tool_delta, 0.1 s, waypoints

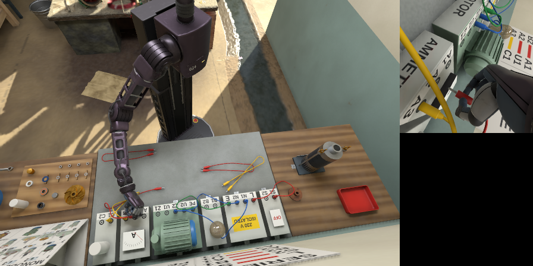R -257 916 53, -27 36 -89, 96 0 -29, 3, tips 16 26 91, 16 44 92, 6 38 51, -8 37 46, -19 35 42. Base. Camera 1026, 3 89 46, 100 -3 0

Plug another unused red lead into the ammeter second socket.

R499499499500500500497t499510495i504484488m500501500r500500501l500500500 B500500500
